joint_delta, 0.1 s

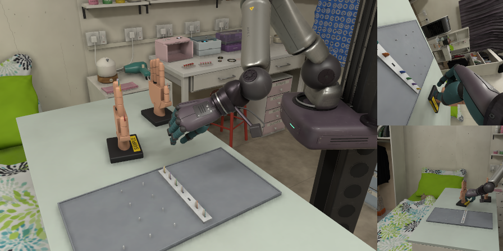R joints 5 40 61 116 -112 65 79, 506 237 129, 41 -41 -81, 85 50 18, 5, tips 15 33 125, 16 61 126, 7 44 74, -10 40 66, -22 39 60. Torso joints 617. Base. Camera 503 921 528, -3 -89 -46, -100 3 0

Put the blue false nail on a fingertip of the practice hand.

R399591462443465537527499t500500500i500500500m500500500r500500500l500500500
